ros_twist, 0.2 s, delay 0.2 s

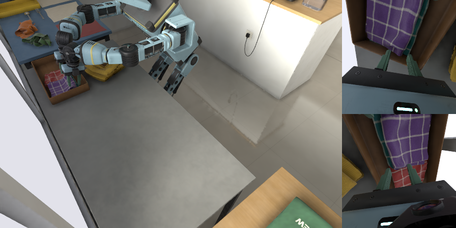R 688 -65 82, 29 -1 -96, 96 1 29, 44. L 693 59 70, 27 0 -96, -96 -1 -27, 44. Base. Camera 843 1193 954, -39 -52 -76, -80 61 0

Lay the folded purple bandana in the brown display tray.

right_twist: {linear: {x: -0.002, y: 0.000, z: 0.073}, angular: {x: 0.00, y: 0.04, z: 0.00}}
right_gripper: {position: 0.044}
left_twist: {linear: {x: -0.002, y: -0.001, z: 0.092}, angular: {x: -0.01, y: 0.03, z: 0.00}}
left_gripper: {position: 0.044}
cmd_vel: {linear: {x: 0.000, y: 0.000}, angular: {z: 0.00}}
